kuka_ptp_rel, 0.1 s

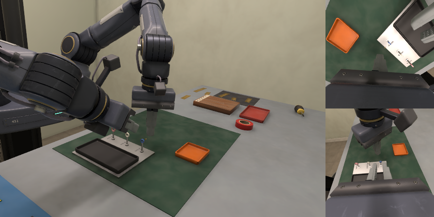R joints 12 69 47 64 -11 60 -84, 573 64 900, -16 79 -59, 98 19 0, 16. L joints 13 49 33 83 131 -66 -5, 545 162 850, 0 -1 -100, -65 -76 0, 0. Torso joints 459. Camera 958 -243 1125, -64 69 -34, 71 70 9

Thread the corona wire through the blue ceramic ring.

L: PTP_REL {A1 -0.12, A2 0.08, A3 0.00, A4 -0.11, A5 0.00, A6 -0.05, A7 0.06}
